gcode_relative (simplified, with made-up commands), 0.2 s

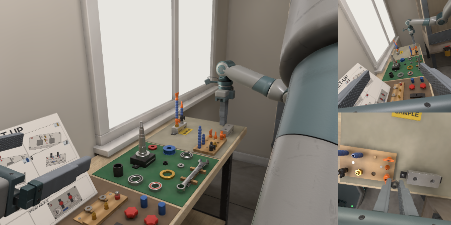R 631 -478 94, -1 0 -100, 22 -97 0, 18. L 453 397 328, 46 -86 -22, -89 -42 -19, 128. Base. Camera 37 539 525, 65 -69 -31, -73 -68 -1

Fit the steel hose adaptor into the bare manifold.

T1 G91 G1 X12.8 Y-44.8 Z-12.6 A0.0 B0.0 C0.0 S0.5
T2 G91 G1 X-0.1 Y-0.4 Z0.2
